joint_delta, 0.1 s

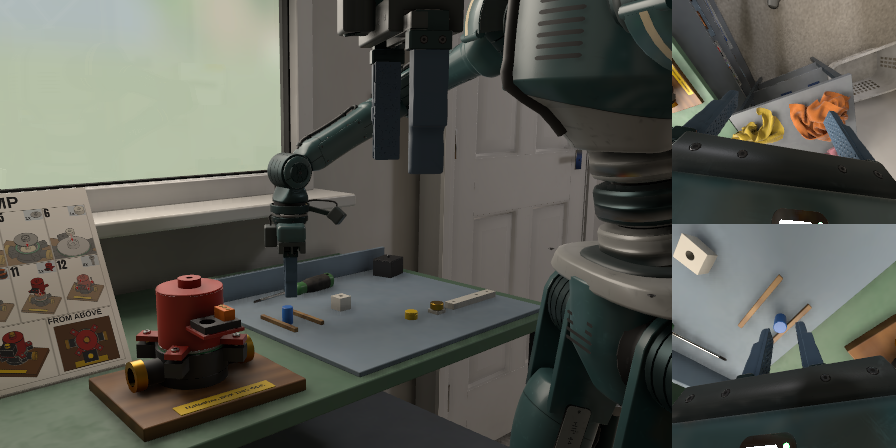R joints 46 71 -77 95 72 -63 27, 387 -411 78, 1 0 -100, 0 100 0, 30. L joints 102 72 -90 127 100 -97 56, 345 282 365, 0 0 -100, 0 100 0, 110. Torso joints 492. Base. Camera 451 739 393, -12 -98 -17, -99 13 0

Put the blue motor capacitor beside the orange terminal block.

R496493499471507512453500 B500500500
